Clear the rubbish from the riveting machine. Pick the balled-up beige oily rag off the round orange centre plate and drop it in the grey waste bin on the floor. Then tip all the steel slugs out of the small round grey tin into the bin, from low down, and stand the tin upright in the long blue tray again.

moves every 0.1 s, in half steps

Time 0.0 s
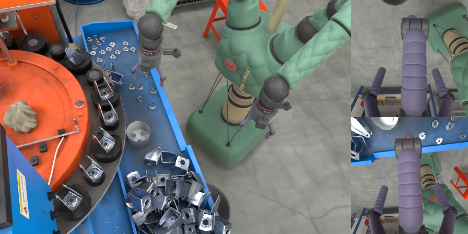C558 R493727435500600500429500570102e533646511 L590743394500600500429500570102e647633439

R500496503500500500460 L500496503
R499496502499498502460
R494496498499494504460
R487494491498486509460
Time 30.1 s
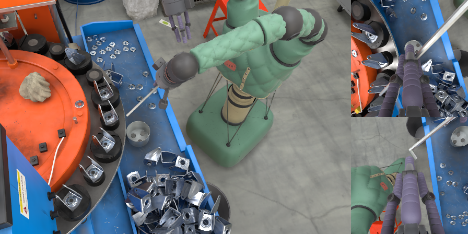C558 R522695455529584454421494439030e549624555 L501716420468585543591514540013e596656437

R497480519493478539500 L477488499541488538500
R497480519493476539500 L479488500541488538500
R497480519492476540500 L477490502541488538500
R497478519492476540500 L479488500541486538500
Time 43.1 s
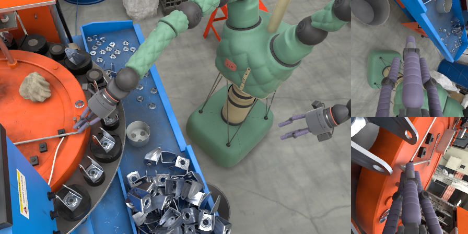C558 R433740385432555452501435424010e526694485 L613731384434575505425434495042e672629447

hold
hold
R500496506
hold
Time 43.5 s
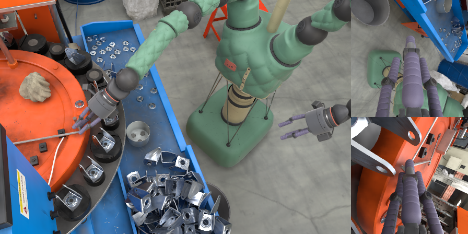C558 R433740385432555452501435424020e526694485 L613731384434575505425434495042e672629447

hold
hold
hold
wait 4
R505492507
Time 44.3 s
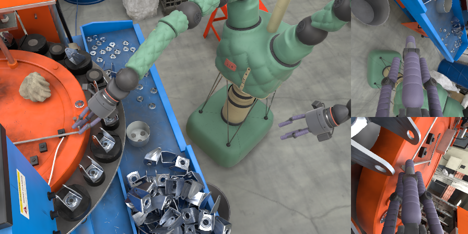C558 R433740385432555452501435424020e526695485 L613731384434575505425434495042e672629447

R509486511e496474507
R514474517
R520462523
R525450529
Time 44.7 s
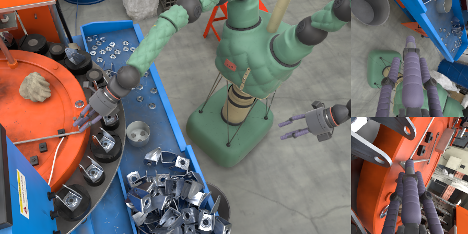C558 R435737387432555452501435424020e525688487 L613731384434575505425434495042e672629447

R522440535
R506440551504502501500
R484444568510502501500
R455458591514502502500
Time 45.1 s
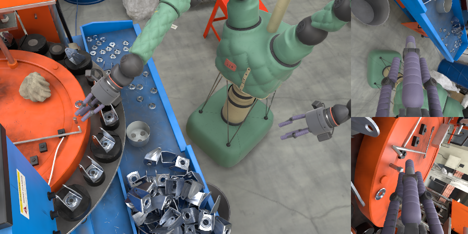C558 R437729392431555453501436423020e525675494 L613731384434575505425434495042e672629447

R431472610519502503540
R417488624520502504540
R411500627522502506540
R409510630522504506540
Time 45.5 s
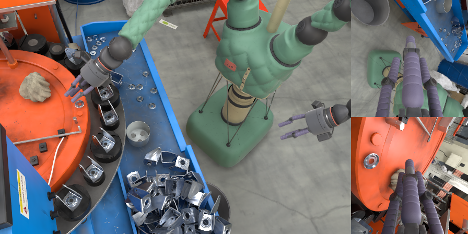C558 R426725409430558460501444417021e520670503 L613731384434575505425434495042e672629447

R410514628523504504540
R411516624520504504540
R419514615520504504540
R437512591516502503540
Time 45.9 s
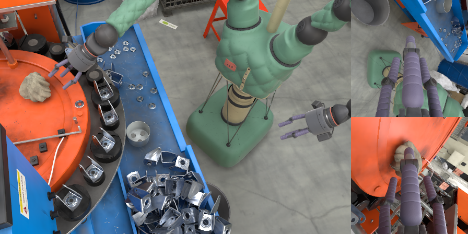C558 R409728431427561469501455410060e514671510 L613731384434575505425434495042e672629447

R455506564511502502540
R476502537506502502536
hold
hold
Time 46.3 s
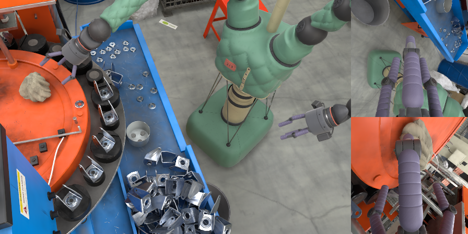C558 R403730439426562473501460408100e512672513 L613731384434575505425434495042e672629447

R502498504500500500500
hold
hold
hold
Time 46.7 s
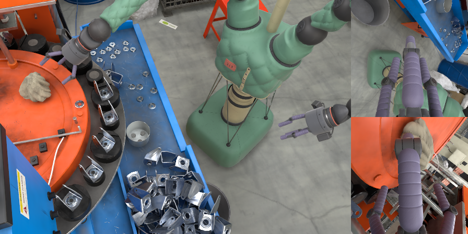C558 R403730439426562473501460408102e512672513 L613731384434575505425434495042e672629447

hold
hold
R502496501
R501496498
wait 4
R503496503 L500496503
hold
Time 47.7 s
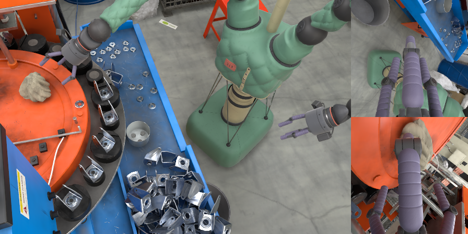C558 R403730438426562473501460408102e512672513 L613731384434575505425434495042e672629447

Re500514497 Le500508500
Re503520497 Le500514506
Re503528497 L500496503e501524511
R502494501e504530498 Le501528517
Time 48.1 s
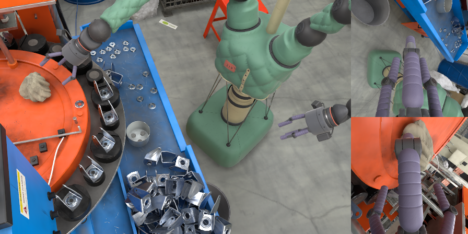C558 R404730438426562473501460408102e512674513 L613731384434575504425435495042e672631448

Re504534498 Le501534520
Re505540497 L502494501e501538520
Re505544497 Le500542521
Re505546497 Le501542520
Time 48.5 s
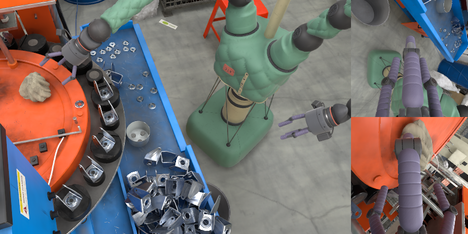C558 R403730438426562473501460408102e513679513 L613730384434575504425435495042e672636452

Re505548497 Le501544520
Re505552494 Le501546520
Re505554494 Le501548520
Re504554493 Le501548517
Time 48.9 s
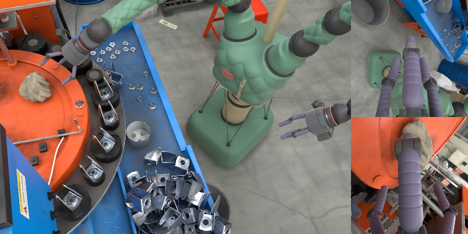C558 R403730438426562473501460408102e514686513 L613730384434575504425435495042e673643456

R502496504e504550493 L500498503e501544514
Re502546491 Le501540511
Re502542491 Le501534508
L502498501
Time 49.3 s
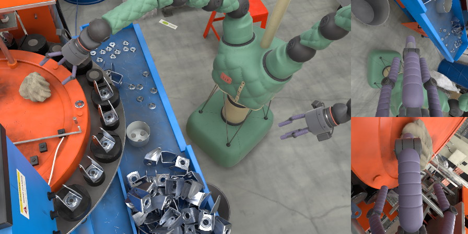C558 R403730438426562473501460408102e515693512 L613730384434575504425435495042e673650459

Re501528493 Le500520500
hold
hold
hold
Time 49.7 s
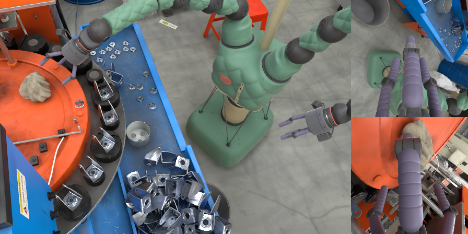C558 R403730438426562473501460408102e515695512 L613731384434575505425434495042e673652460

hold
hold
R496502499499496504500
R487506497496492507500
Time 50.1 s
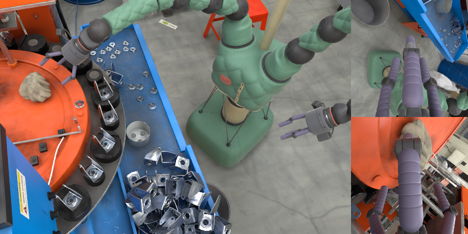C558 R403730438426561472502460408102e515695512 L613731384434575505425434495042e673652460

R472514489493486515500
R459518483489482522500
R450526478488478526500
R446530474488476526500
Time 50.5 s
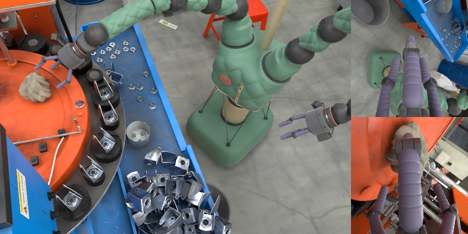C558 R396733435423551461516456412102e513699513 L613731384434575505425434495042e673652460

R449530474489480525500
R453530475490484521500
R463524481493490515500
R475516486495494509500
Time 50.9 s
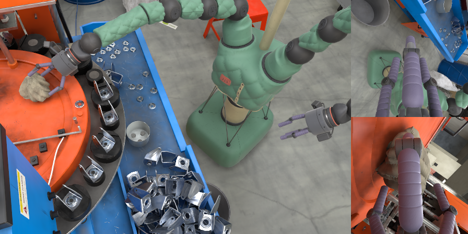C558 R389738430422541452528454416102e508711511 L613731384434575504425434495042e673652460

R487506494
hold
hold
R503500503500500500490
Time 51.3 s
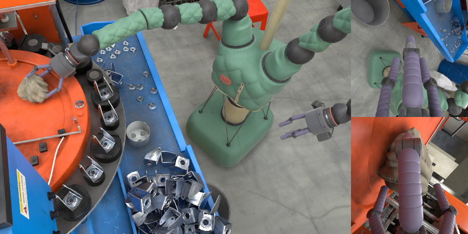C558 R387739430422539451529454416102e508718508 L613731384434575505425434495042e673652460

R503498503500500500490
R503498503500500500490
hold
R505498504499500502460
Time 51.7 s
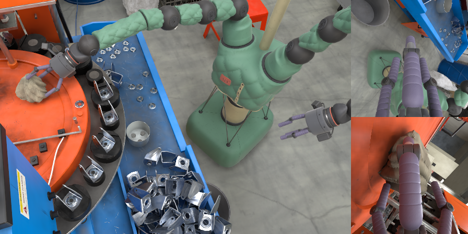C558 R387739430422539451529454416090e508719508 L613731384434575505425434495042e673652460

R505498504499500502490
R505496504500500500460
R503496503500500500490
R503498503500500500490
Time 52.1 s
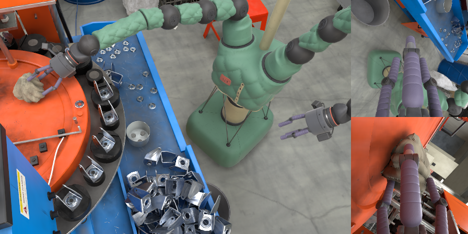C558 R387739430422539451529454416066e508718508 L613731384434575505425434495042e673652460

R503498503500500500460
R505498504500500500490
R505498504500500500490
R505498504500500500490
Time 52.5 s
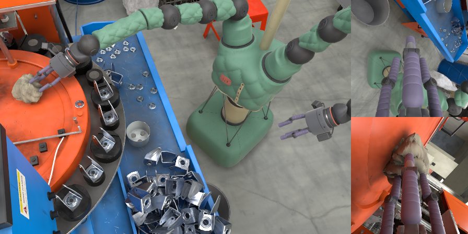C558 R387739430422539451529454416042e508718508 L613731384434575505425434495042e673652460

R503500503500500500490
R503500503500500500490
R503500503500500500490
R505500504500500500490
